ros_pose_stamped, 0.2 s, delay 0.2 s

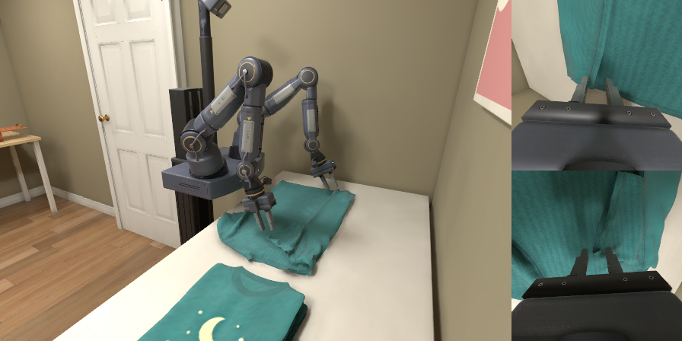R 380 -229 43, 35 0 -94, 94 0 35, 32. L 483 260 38, 52 0 -86, -86 0 -52, 32. Base. Camera 779 -1021 580, -46 82 -34, 87 49 -1
right_pose: {position: {x: 0.3800, y: -0.2292, z: 0.0434}, orientation: {x: 0.695, y: 0.697, z: 0.126, w: 0.125}}
right_gripper: {position: 0.0325}
left_pose: {position: {x: 0.4828, y: 0.2604, z: 0.0377}, orientation: {x: -0.682, y: 0.681, z: -0.189, w: 0.189}}
left_gripper: {position: 0.0323}
base: {forward: 0.0000, left: 0.0000, turn_left: 0.000}

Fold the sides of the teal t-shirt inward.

right_pose: {position: {x: 0.3748, y: -0.2289, z: 0.0858}, orientation: {x: 0.703, y: 0.704, z: 0.071, w: 0.071}}
right_gripper: {position: 0.0385}
left_pose: {position: {x: 0.4656, y: 0.2603, z: 0.0748}, orientation: {x: -0.698, y: 0.696, z: -0.119, w: 0.119}}
left_gripper: {position: 0.0382}
base: {forward: 0.0001, left: 0.0002, turn_left: 0.000}
